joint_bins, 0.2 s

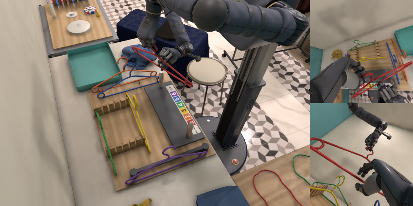R joints 38 48 -119 109 -94 -86 130, 372 -118 255, 84 40 -38, 34 16 93, 24, tips 15 27 124, 24 66 126, 6 67 126, -10 40 66, -21 39 59. L joints 111 2 -104 94 96 -82 114, 443 -87 446, -34 -16 -93, -84 -39 38, 3, tips 15 -38 124, 24 -56 125, 5 -56 125, -10 -43 56, -22 -42 51. Torso joints 922. Base. Camera 752 750 1111, -23 -59 -77, -93 37 0

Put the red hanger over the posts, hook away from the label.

128 128 128 128 128 128 128 35 128 133 128 127 123 128 128 124 128 128 128 128 128 128 128 128 128 128 128 128 128 128 0 128 128 128 128 128 128 128 128 128 128 128 128 128 128 128 128 128 128 128
